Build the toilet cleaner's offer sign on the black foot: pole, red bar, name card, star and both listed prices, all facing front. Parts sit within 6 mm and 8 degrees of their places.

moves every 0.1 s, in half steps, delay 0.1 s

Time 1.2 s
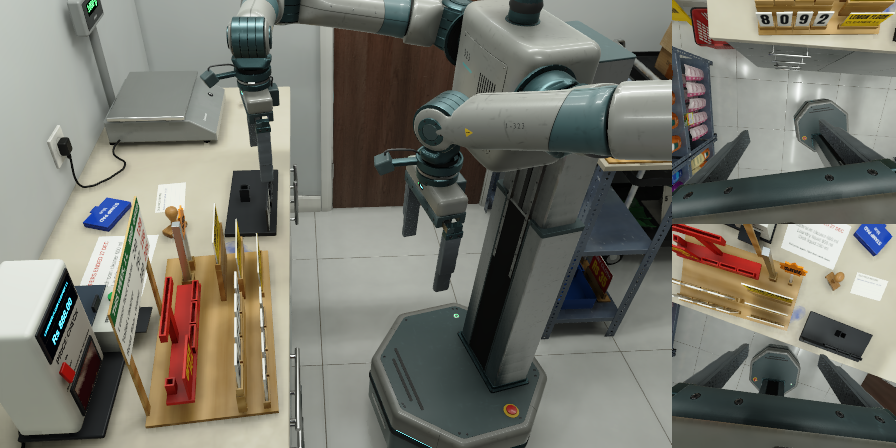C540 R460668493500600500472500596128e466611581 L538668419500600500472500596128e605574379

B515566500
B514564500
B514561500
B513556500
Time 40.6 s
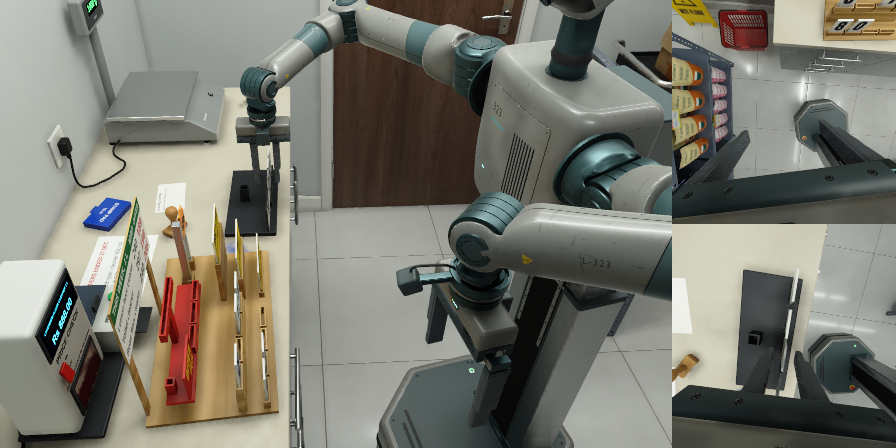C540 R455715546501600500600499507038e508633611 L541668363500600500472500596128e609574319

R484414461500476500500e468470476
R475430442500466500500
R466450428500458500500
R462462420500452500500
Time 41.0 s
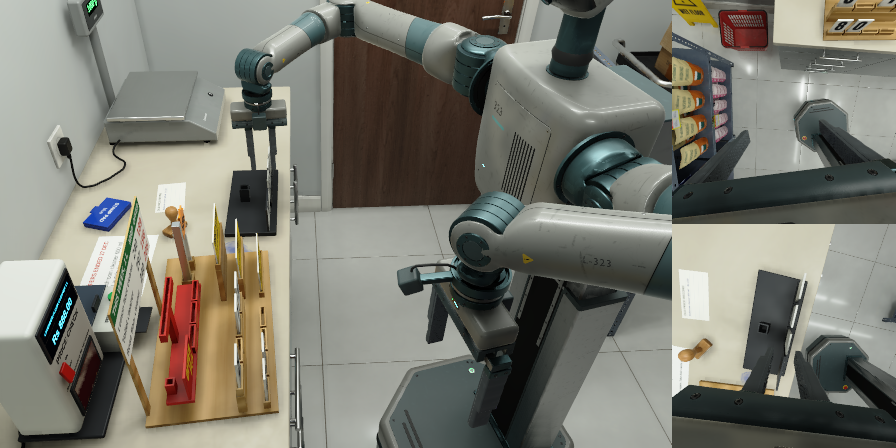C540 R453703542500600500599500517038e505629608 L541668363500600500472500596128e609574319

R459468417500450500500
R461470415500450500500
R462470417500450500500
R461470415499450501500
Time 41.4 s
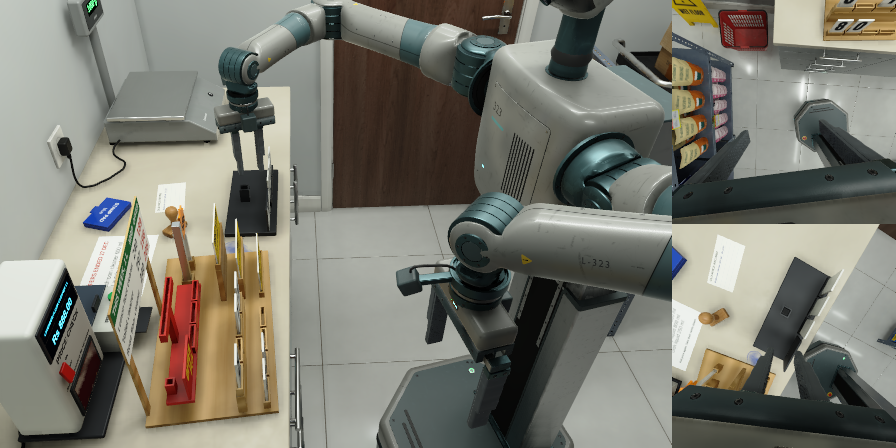C540 R447697529501600500591499541038e495627599 L541668363500600500472500596128e609574319

R461472415499448501500
R461472415499448501500
R461472415499448501500
R461472415499450501500e450480419
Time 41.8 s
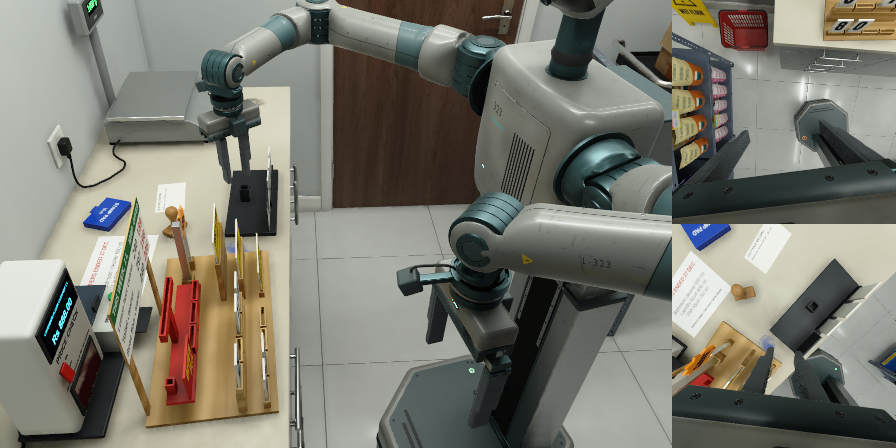C540 R441693516501600500576500564038e487626588 L541668363500600500472500596128e609574319

R462472417500450500500e451482414
R462472417501450501500
R462472417500450503500
R459472417499450501500
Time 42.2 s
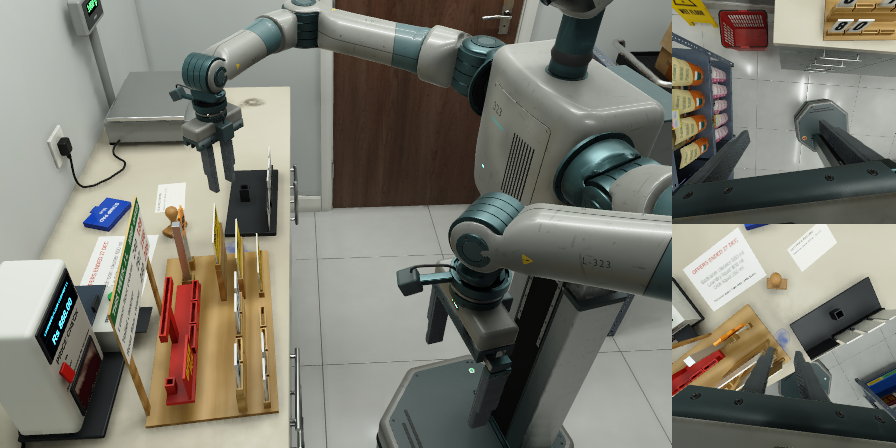C540 R434689503501600500556500583038e479623575 L541668363500600500472500596128e609574319

R461472418499450501500
R461472418500448500500
R462472417499448501500
R461472415499448501500
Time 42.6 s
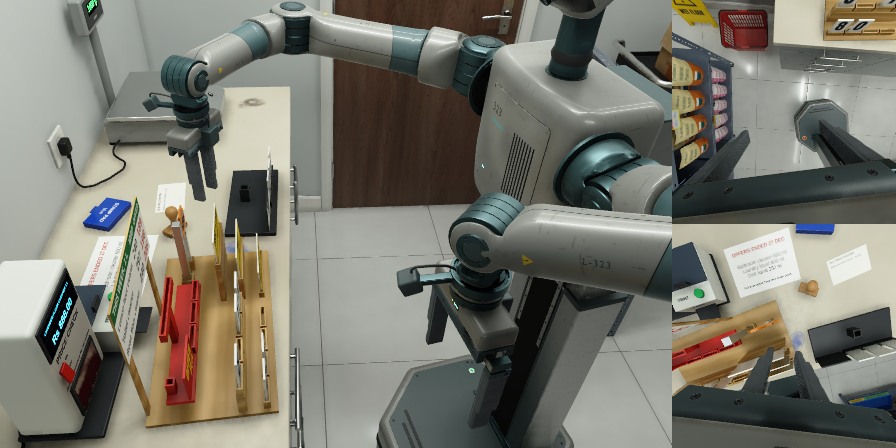C540 R428685490501600500532500595038e474621562 L541668363500600500472500596128e609574319

R462472417499450501500
R461472418499450501500
R464478424499454501500
R467486432499458501500
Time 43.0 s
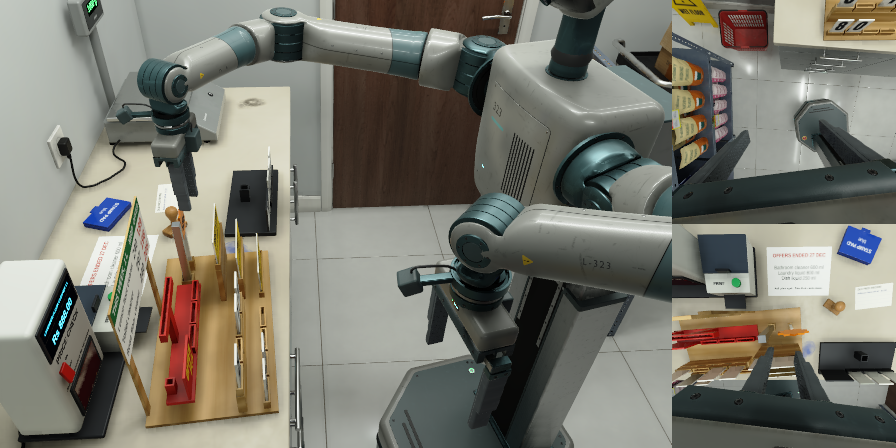C540 R422681477501600500505500600038e470619547 L541668363500600500472500596128e609574319

R477504452500470503500
R486522471501482501500
R495528487
R500524497
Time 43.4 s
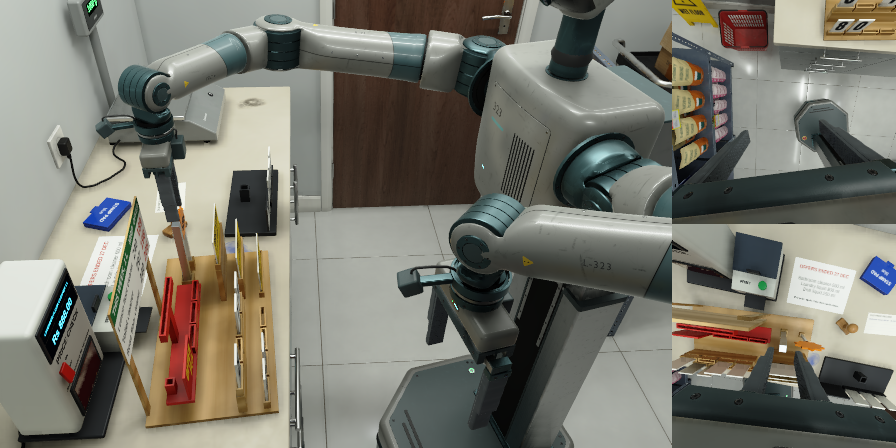C540 R418681467501600500487500599038e469619536 L541668363500600500472500596128e609574319

R501516501499498501500
hold
hold
hold
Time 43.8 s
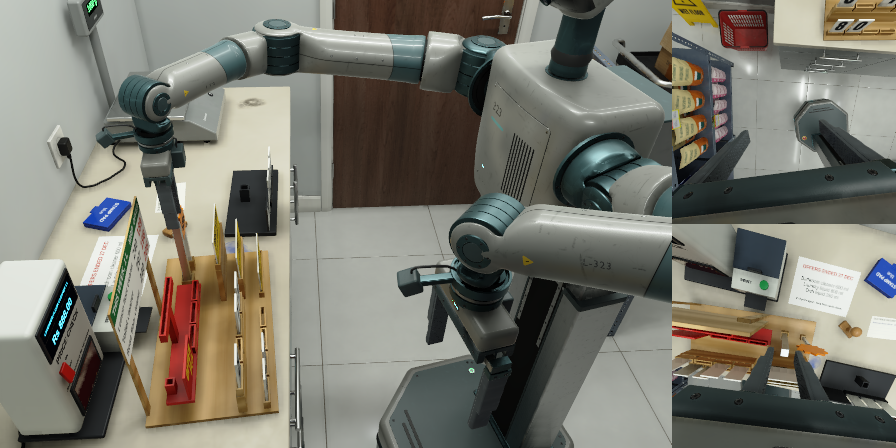C540 R418684467500600500485500599038e468621535 L541668363500600500472500596128e609574319

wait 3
R502498504
R502498507
hold
R502498504
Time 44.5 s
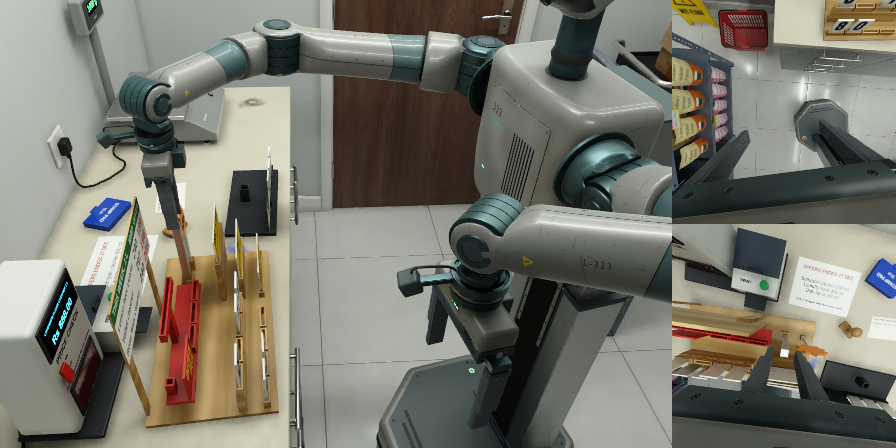C540 R417684467500600500485500599038e468621536 L541668363500600500472500596128e609574319

hold
hold
R503510503
R503524503
R503538503500502500500
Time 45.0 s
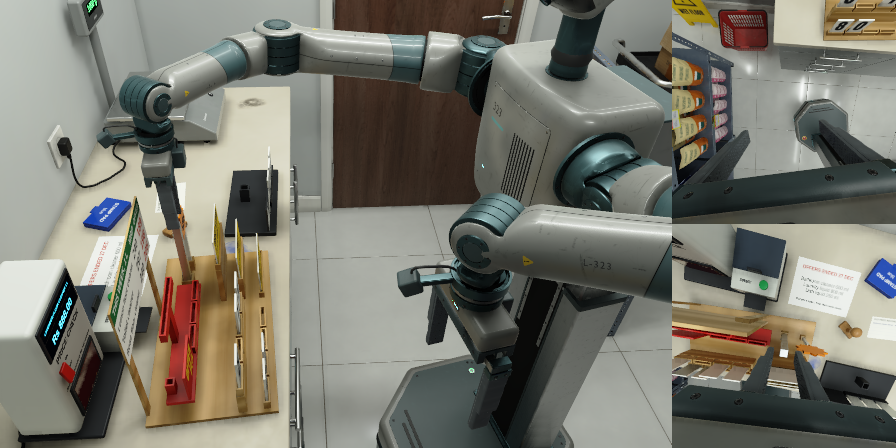C540 R417685467500600500485500599038e468621536 L541668363500600500472500596128e609574319

R501542501
R501540501
R503534503
R503524503
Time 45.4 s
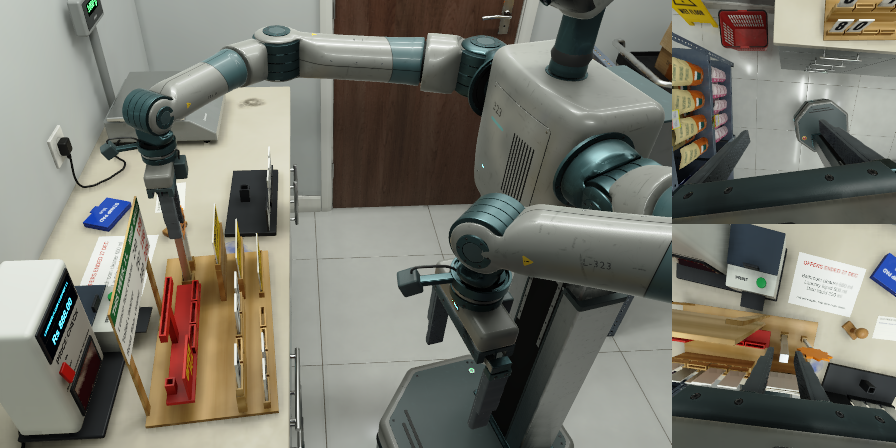C540 R417691467500600500486500599038e468625536 L541668363500600500472500596128e609574319

R502516504
hold
hold
hold
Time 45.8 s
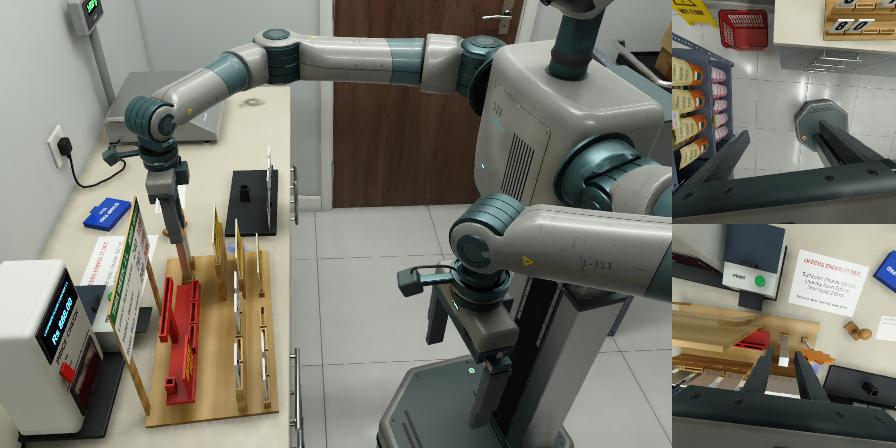C540 R417694467500600500486500599038e468626536 L541668363500600500472500596128e609574319

hold
R503498503500500500462
hold
hold
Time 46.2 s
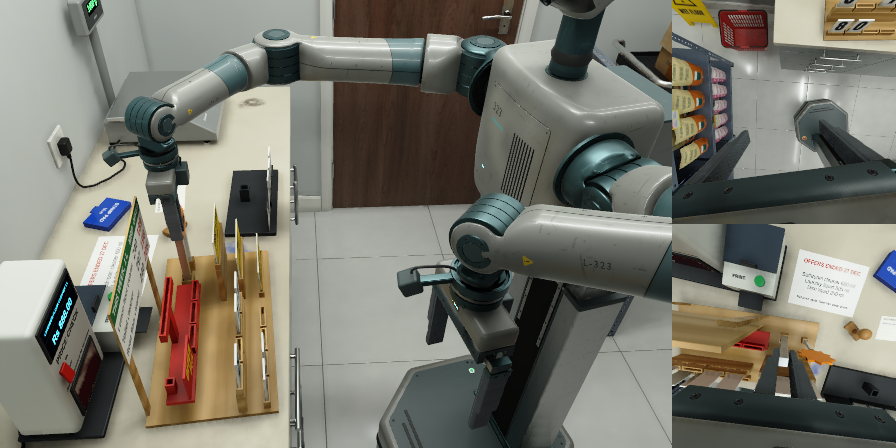C540 R417694467500600500486500599015e468627536 L541668363500600500472500596128e609574319

R501498501
R501494501
R501474501
R501450501
R501422501
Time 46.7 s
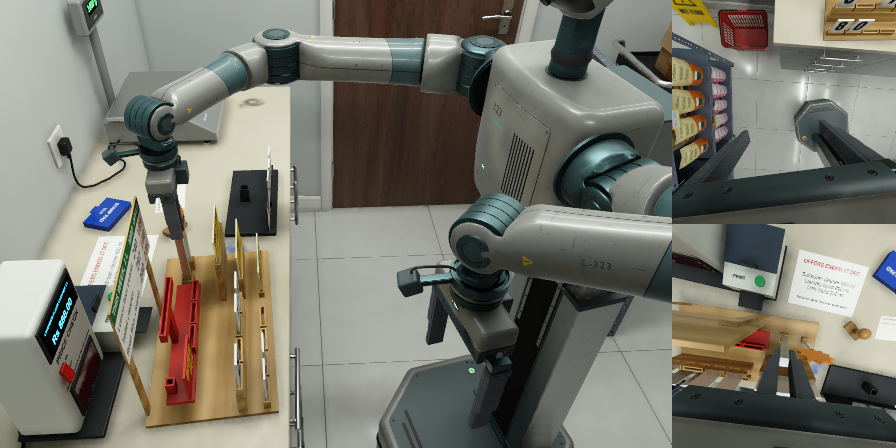C540 R417693467500600500486500599015e468626536 L541668363500600500472500596128e609574319

R503404503
R503392503
R503388503
R503388503
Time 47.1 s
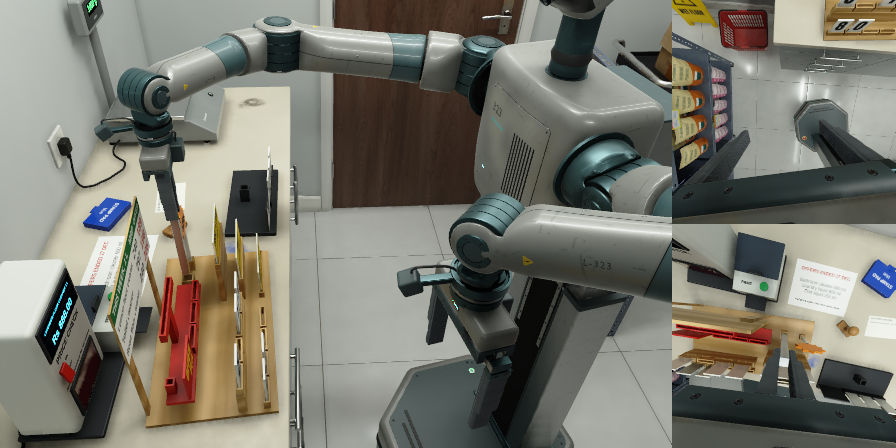C540 R417679467500600500486500599015e469620536 L541668363500600500472500596128e609574319

R503388503
R506386505
R508384510
R516380518e512430492
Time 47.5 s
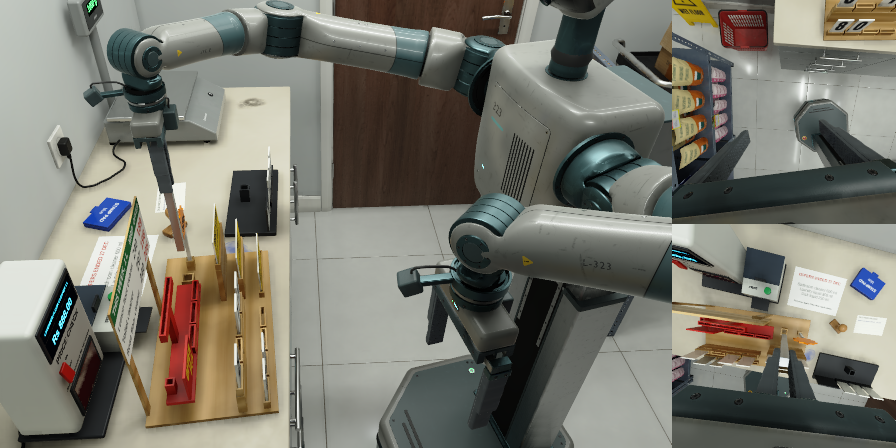C540 R417662467500600500486500599015e469611534 L541668363500600500472500596128e609574319

R527382527e519422509
R545394549e525422544
R563414571500502500500e532428578
R572452599e535450613
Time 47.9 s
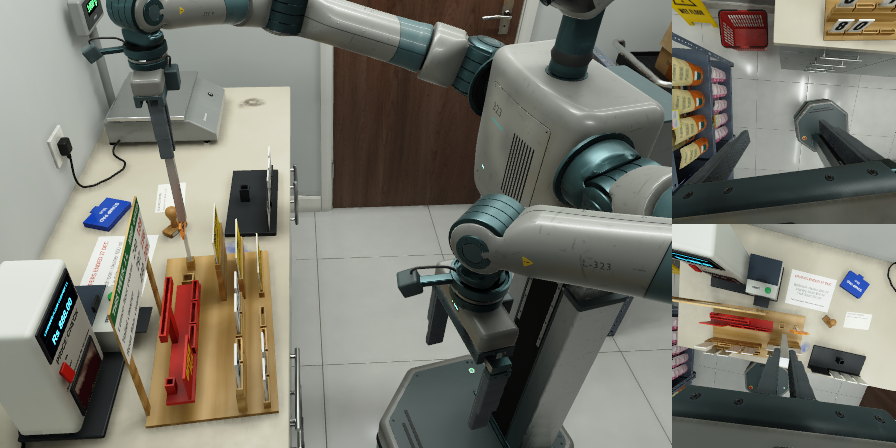C540 R421645471500600500486500599015e472599536 L541668363500600500472500596128e609574319

R573490618e536476630
R564524632500504497500
R550546638
R536562638500504497500
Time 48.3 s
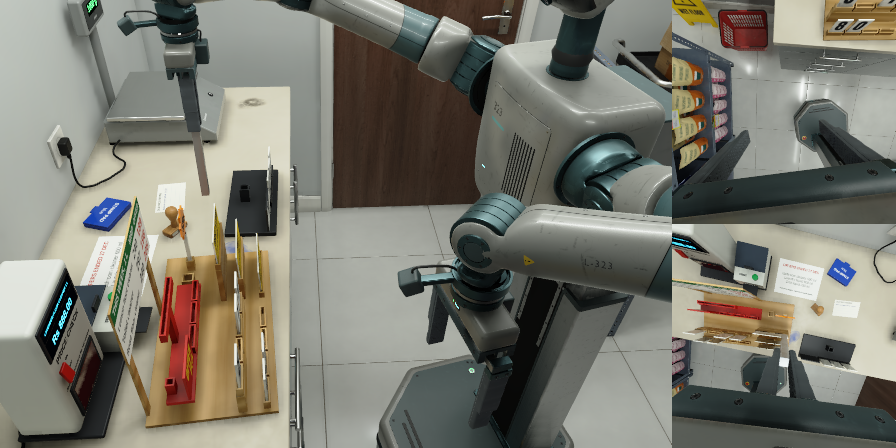C540 R431642489499600500487500599015e478593555 L541668363500600500472500596128e609574319

R526570640501504499500
R522572639
R519572639500504500500
R519572636e554548604
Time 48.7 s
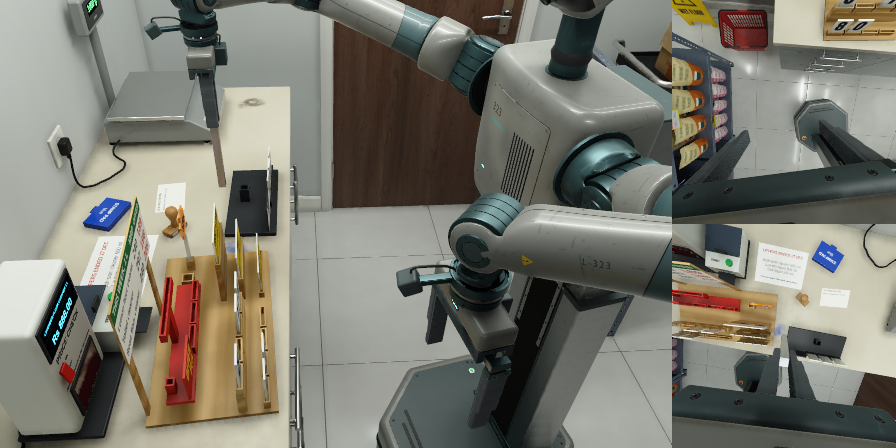C540 R435653510500600500489500599015e483600576 L541668363500600500472500596128e609574319

R518572638500504500500e558548599
R516572637e559542589
R518572635501504499500
R517572624
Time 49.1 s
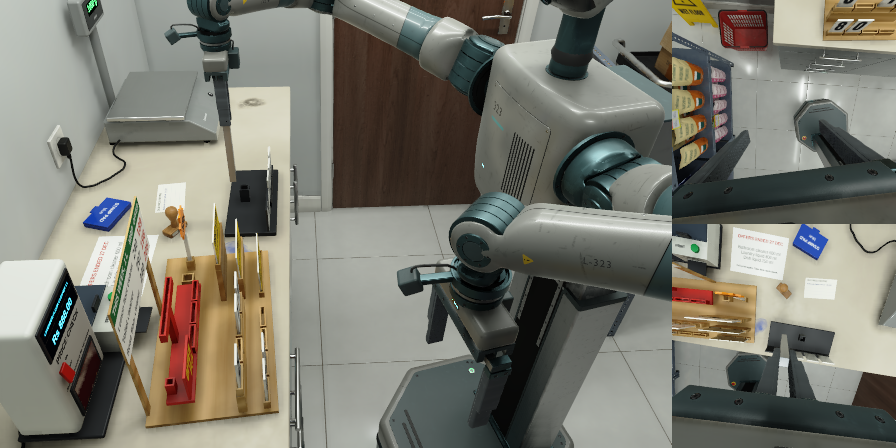C540 R437665531500600500491500600015e492608592 L541668363500600500472500596128e609574319

R515568608
R512562576
R508554545501502501500
R504540520
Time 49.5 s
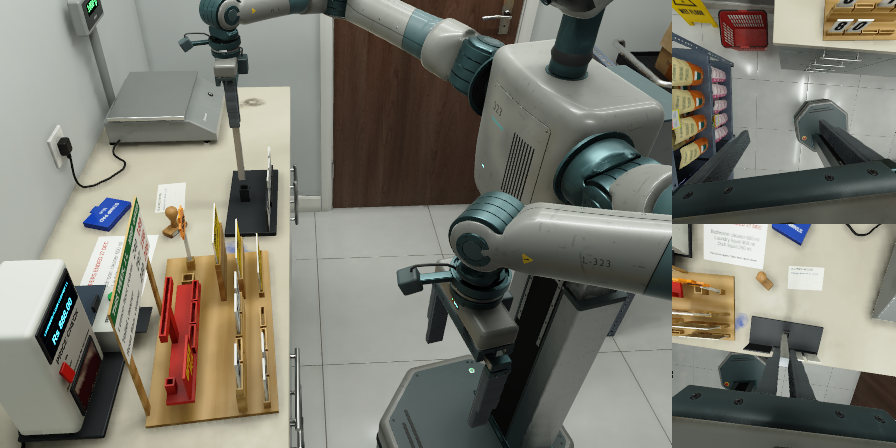C540 R438675547501600500492500600015e501615603 L541668363500600500472500596128e609574319

R502528507
R501516501
hold
hold
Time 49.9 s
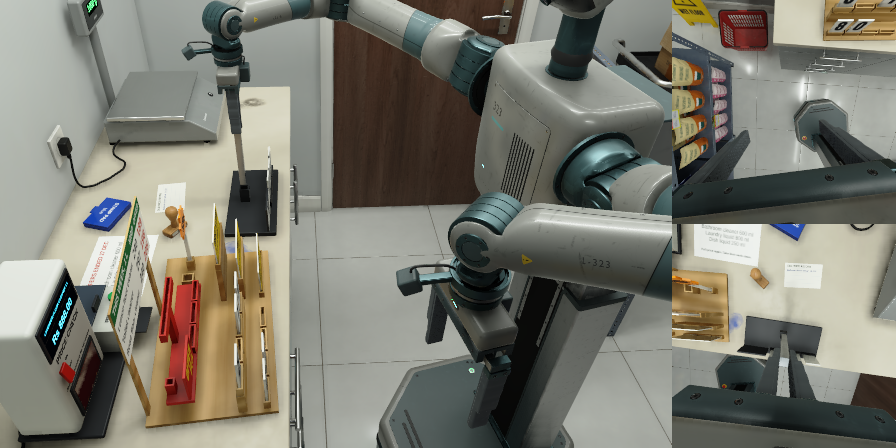C540 R438680548500600500493500600015e502617605 L541668363500600500472500596128e609574319

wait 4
R503496497
hold
hold
hold
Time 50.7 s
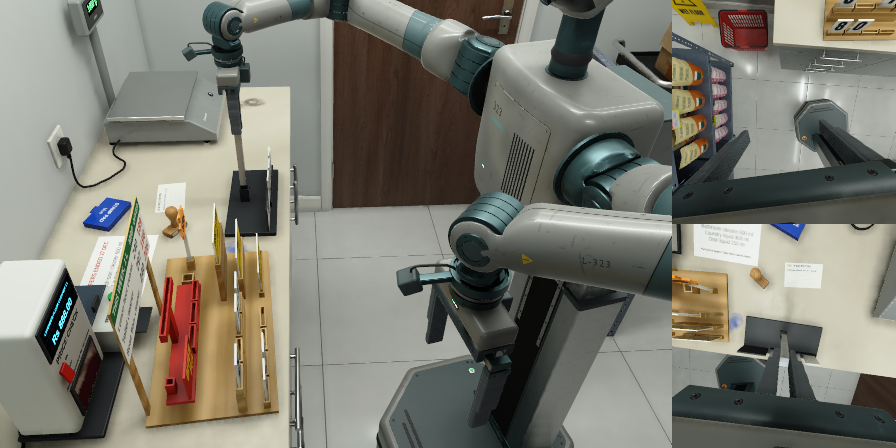C540 R438680548500600500493500600015e502617605 L541668363500600500472500596128e609574319

hold
R503500500
R504502498
R504506498497500500500
R504508498
R503510500
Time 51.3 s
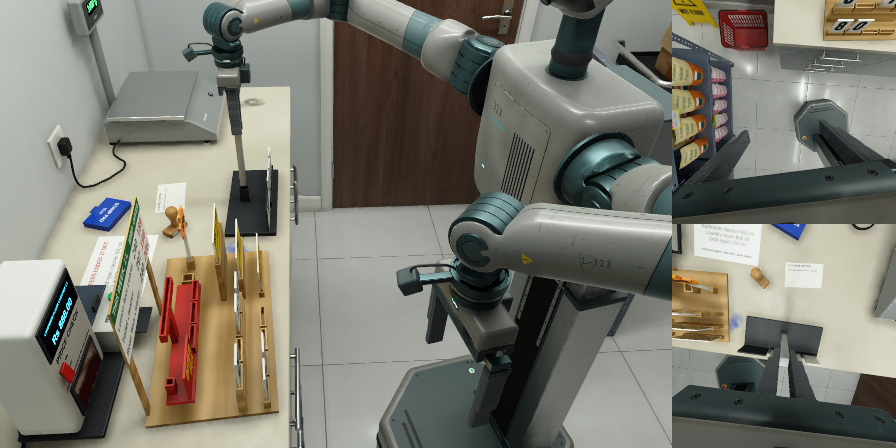C540 R438681548500600500493500600015e502617605 L541668363500600500472500596128e609574319

R503512500
R503514500
R503514500
R503514500
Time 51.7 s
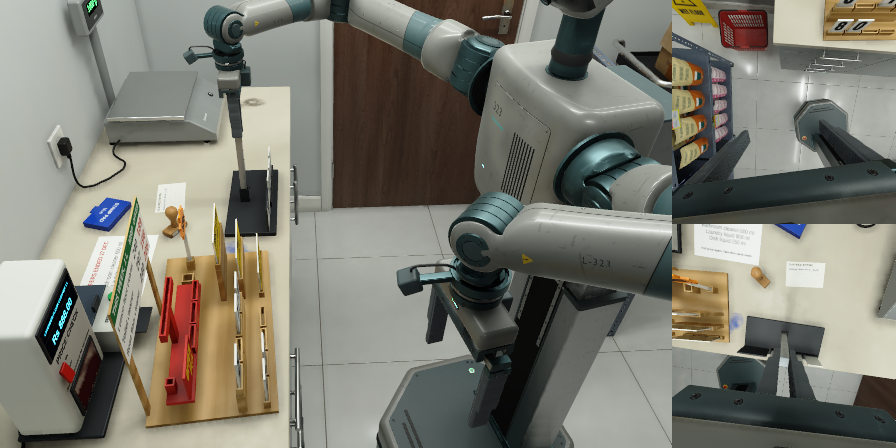C540 R438683548500600499493501600015e502618605 L541668363500600500472500596128e609574319

R503514500
R503514500
R503514500
R503514500
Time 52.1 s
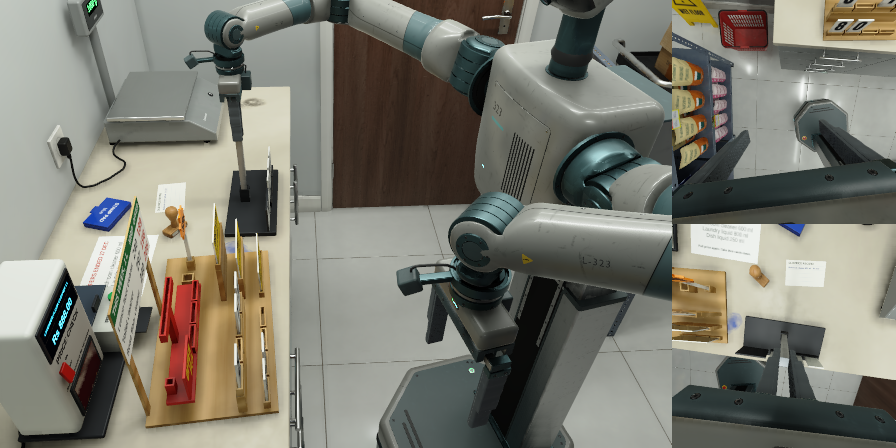C540 R438685548500600499493501600015e502619605 L541668363500600500472500596128e609574319

R503514500
R503514500
R503514500
R503514500
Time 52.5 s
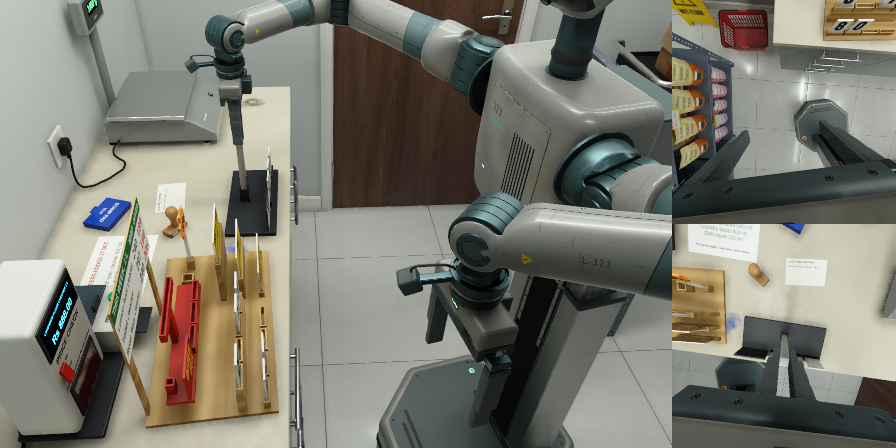C540 R438688548500600499493501600015e502620605 L541668363500600500472500596128e609574319

R503514500
R503514500
R503514500
R503514500
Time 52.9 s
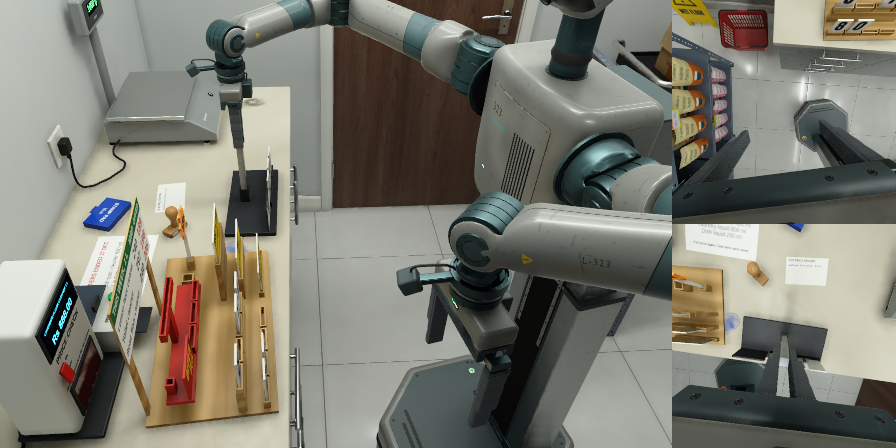C540 R438690548500600499493501600015e502621605 L541668363500600500472500596128e609574319

R503512500
R503508500
hold
hold
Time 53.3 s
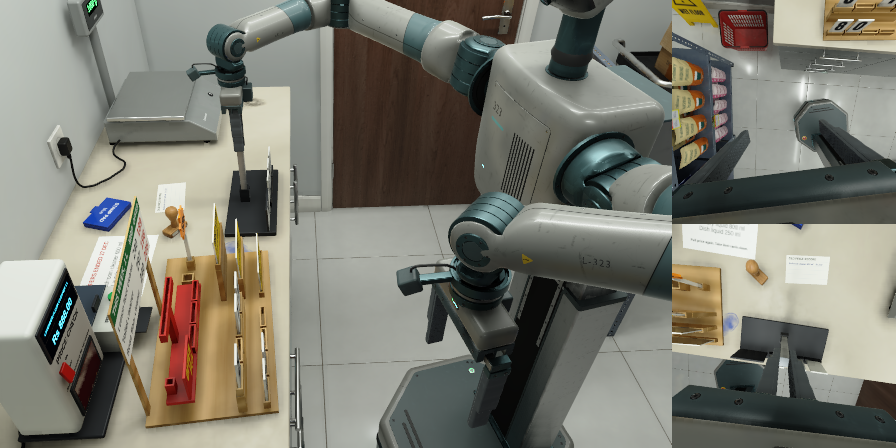C540 R438693548500600499493501600015e502622605 L541668363500600500472500596128e609574319

hold
hold
hold
hold
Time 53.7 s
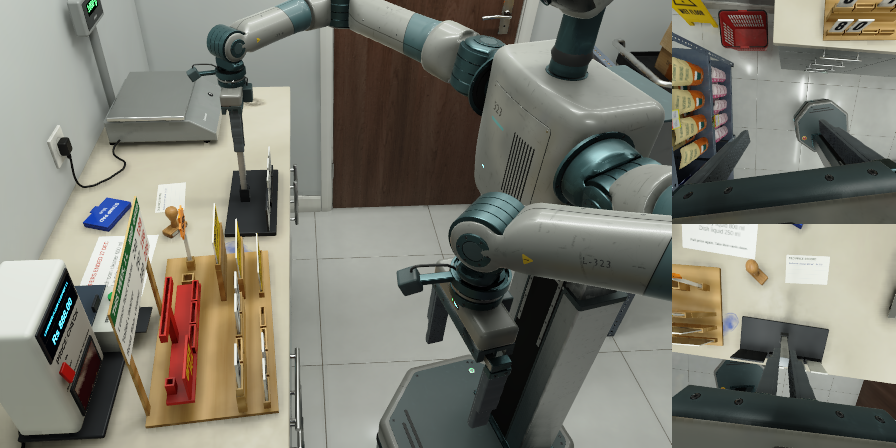C540 R439693548500600499493501600015e502622605 L541668363500600500472500596128e609574319

hold
hold
hold
R501500499500500500531
